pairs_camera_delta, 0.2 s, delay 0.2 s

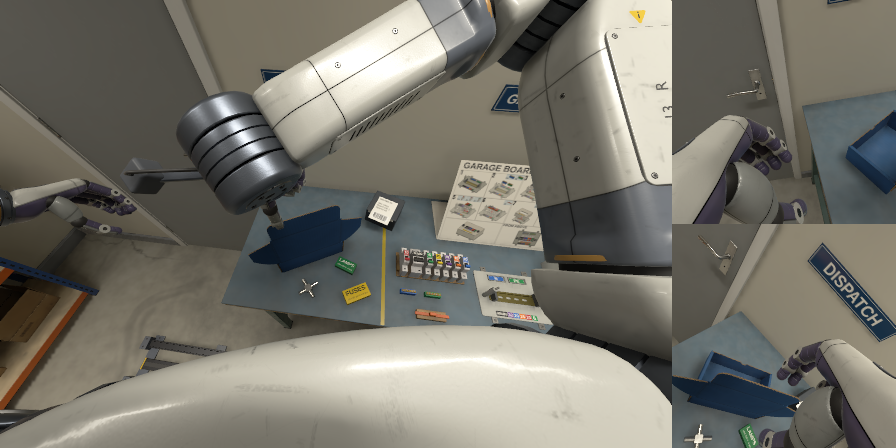R -102 -31 398, 0 55 84, -13 -83 54, 56, tips 15 12 125, 23 82 125, 6 84 125, -10 40 66, -21 39 59. L -453 -13 471, 46 49 74, 7 81 -58, 41, tips 15 -18 125, 21 -74 126, 4 -74 125, -12 -74 122, -27 -78 109. Base. Head -8 57. Camera 761, 0 -55 -84

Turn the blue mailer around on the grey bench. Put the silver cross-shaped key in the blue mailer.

R: position x=+7 y=+40 z=+60 rotation rx=+0.0 ry=+0.0 rz=+0.0 grip=+4 thumb thumb_x=+0 thumb_y=-3 thumb_z=+0 index index_x=+0 index_y=+2 index_z=+0 middle middle_x=+0 middle_y=+0 middle_z=+1 ring ring_x=+0 ring_y=+0 ring_z=+0 little little_x=+0 little_y=+0 little_z=+0 | L: position x=+93 y=-25 z=+47 rotation rx=+0.2 ry=+0.1 rz=-0.2 grip=-9 thumb thumb_x=+0 thumb_y=-5 thumb_z=+0 index index_x=+0 index_y=+4 index_z=+0 middle middle_x=+0 middle_y=+2 middle_z=+0 ring ring_x=+0 ring_y=+2 ring_z=+0 little little_x=+0 little_y=+3 little_z=+0 | base forward=+0 left=+0 turn_left=+0.0 | head pan=+0.1 tilt=+0.0
